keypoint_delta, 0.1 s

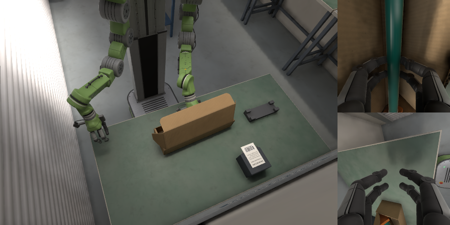R -286 976 386, 23 93 -29, -21 34 92, 26, tips 19 -21 146, 18 21 146, -18 21 147, -18 -21 147. L 202 995 464, 32 66 -68, -26 75 60, 22, tips 19 18 145, 18 -20 145, -18 -19 145, -18 19 145. Base. Camera 1936, 4 88 48, 100 -4 0

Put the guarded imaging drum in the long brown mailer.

R500500500501498496499501504t500500500i500500500m500500500r500500500 L505505491494504509488531523t500465478i500550464m500549464r500451465 B500500500
